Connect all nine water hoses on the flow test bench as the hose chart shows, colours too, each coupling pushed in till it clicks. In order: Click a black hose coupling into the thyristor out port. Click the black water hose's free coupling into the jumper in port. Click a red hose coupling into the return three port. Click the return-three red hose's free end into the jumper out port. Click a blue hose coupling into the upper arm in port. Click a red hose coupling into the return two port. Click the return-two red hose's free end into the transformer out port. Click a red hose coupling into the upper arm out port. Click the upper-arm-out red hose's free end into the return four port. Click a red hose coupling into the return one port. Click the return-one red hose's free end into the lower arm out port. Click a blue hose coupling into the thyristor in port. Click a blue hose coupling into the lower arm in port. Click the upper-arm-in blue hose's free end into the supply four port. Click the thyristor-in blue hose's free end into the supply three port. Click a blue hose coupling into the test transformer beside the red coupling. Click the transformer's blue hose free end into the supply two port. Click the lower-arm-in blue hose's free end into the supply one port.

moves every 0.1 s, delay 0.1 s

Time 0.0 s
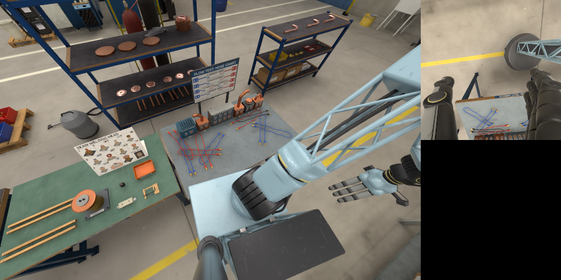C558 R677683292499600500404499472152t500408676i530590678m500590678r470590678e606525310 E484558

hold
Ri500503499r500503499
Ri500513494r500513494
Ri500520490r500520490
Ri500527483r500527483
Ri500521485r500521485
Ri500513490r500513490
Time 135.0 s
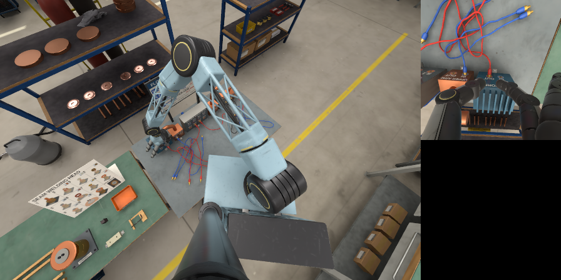C568 R416746346498600502427500432021t500477676i530624658m500521678r470624657e486585360 E505567

hold
hold
R512502496500503500500
R524505491500507500500
R530507489500517500500e498487493
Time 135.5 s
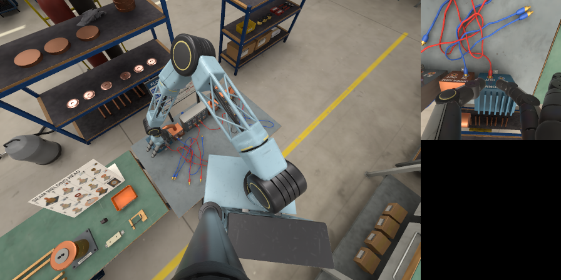C568 R419746345498600502425500434021t500477676i530624658m500521678r470624657e487584359 E505568

R529506489500527500500e494487490
R528506490500533499500e491487487
R527506491499535499500e489487485
R526506490499536500500e489487485
R527506490499536500500e487489484
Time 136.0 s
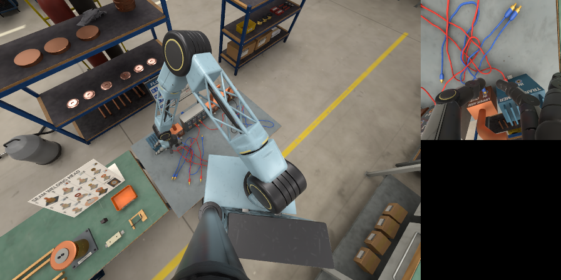C568 R433750340499600503402500480021t500477676i530624658m500521678r470624657e483577353 E505568

R526506491500534500500e486490483
R525506492500533500500e484492481
R524505492499531500500e484493481
R522504492499528500500e483494480
R520504493500525499500e482495478
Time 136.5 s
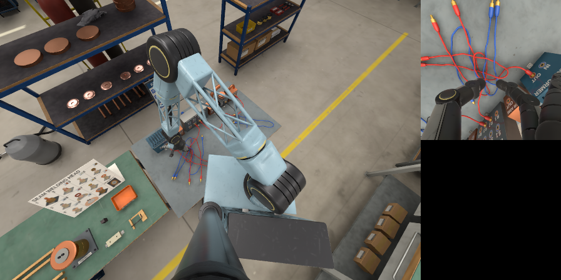C568 R446753336500600502408499538021t500477676i530624658m500521678r470624657e475572344 E505568

R519505493500523499500e485498483
R517504494500521500500e498501498
R517504494499520500500e511504515
R517504496500520500500
R519504494500524500500
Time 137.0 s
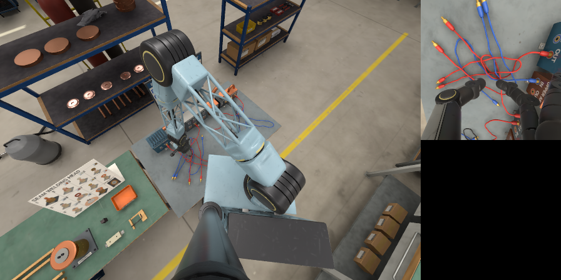C568 R455755332501600501429500571021t500477676i530624658m500521678r470624657e472571340 E505568

R521505492500528500500
R526506491499532501500
R528507491499535501500
R532507490499536501500e552529544
R537509487500535501500e554533542
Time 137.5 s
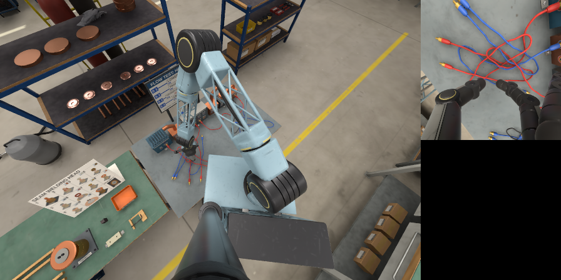C568 R467758328501600501476500597021t500477676i530624658m500521678r470624657e491580360 E505568

R546511483500527501500e558538540
R557514480500515501500e557541535
R564518477e553544529
R565522476e552548525
R560528478e549554520
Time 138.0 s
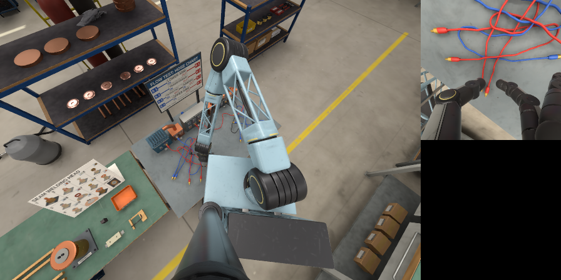C568 R493765319499600501508499600021t500477676i530624658m500521678r470624657e518599379 E505568

R549536482
R534540488500500499500
R517537494e528549505
R505527498e523535503
R501513499e514519501
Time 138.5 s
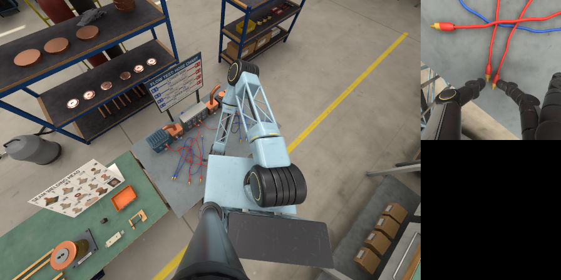C568 R512782312500600500508500600021t500477676i530624658m500521678r470624657e539627386 E505568

Re505506500
R500500500
hold
R495501500500501500500t500502500m500497500
R486502500500502500500i500501499m500497499e505509500
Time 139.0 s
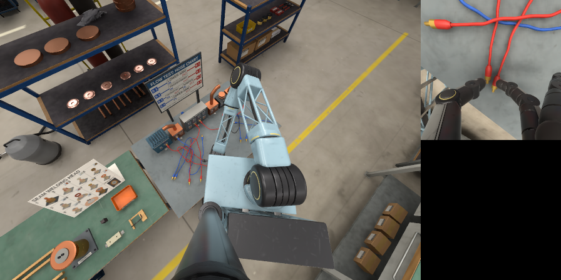C568 R511784312500600501509499600020t500477676i530624658m500521678r470624657e542632386 E505568

R477505500499503500500t500508498i500498501m500488496r500496504e511518499
R474509500499504500500t500501500i500501499m500499500r500501500e514526498
R478514500t500503499i500502498m500496499r500499500e515531497
R487516500t500509497i500501499m500487495r500497502e520532496
R495514500t500499501i500504496m500502501r500501499e521527496
